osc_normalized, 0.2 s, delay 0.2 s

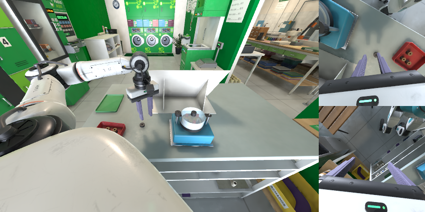R 397 -333 1139, 0 0 -100, 0 100 0, 128. L 337 397 953, 0 0 -100, -99 13 0, 40. Base. Head 48 39. Camera 127 64 1325, 52 58 -63, 74 -67 0

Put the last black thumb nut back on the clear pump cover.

[0.000, 0.000, 0.000, 0.000, 0.000, 0.000, -1.00, -0.018, 0.023, -0.093, -0.004, 0.002, 0.092, 0.38, 0.000, 0.000, 0.000, 0.000, 0.000]
